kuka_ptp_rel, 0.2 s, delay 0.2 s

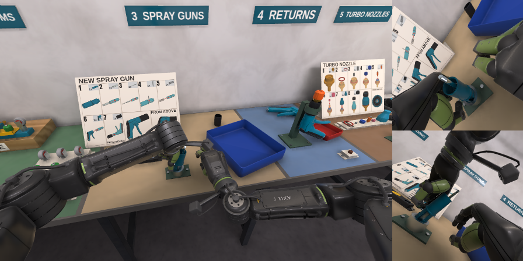R joints 60 47 -94 120 -34 -69 101, 538 -125 833, 78 10 -62, 61 9 79, 18, tips 15 30 124, 23 63 125, 7 63 125, -10 40 66, -22 39 60. L joints 78 9 -80 84 42 -92 60, 548 -13 821, -4 20 -98, -99 11 6, 5, tips 18 -33 106, 18 -62 108, 6 -44 74, -9 -40 65, -21 -39 59. Torso joints 297. Base. Head -11 35. Camera 109 -19 1282, 80 -16 -58, -20 -98 0

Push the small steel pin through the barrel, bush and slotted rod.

L: PTP_REL {A1 0.08, A2 1.21, A3 0.34, A4 0.89, A5 0.26, A6 -0.05, A7 -0.47}
L: GRIP(4.8)
L: SET_ring({ring_x -1.0, ring_y 0.2, ring_z 1.3})
